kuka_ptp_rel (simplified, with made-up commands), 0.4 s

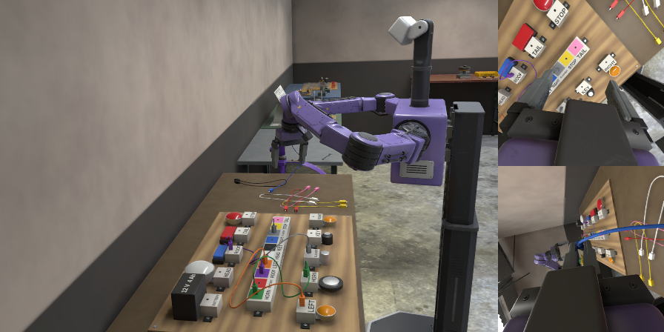R joints 90 68 88 91 -3 -60 23, 583 -203 287, 27 92 -27, -2 -28 -96, 12. L joints 109 71 90 115 -39 -112 33, 463 268 283, 14 -16 -98, -75 -66 0, 94. Torso joints 743. Base. Camera 30 1781 749, 34 -89 -29, -94 -35 -4

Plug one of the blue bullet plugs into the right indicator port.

R: PTP_REL {A1 2.92, A2 0.72, A3 3.64, A4 -1.08, A5 -4.63, A6 -3.04, A7 -18.03}
R: GRIP(0.0)
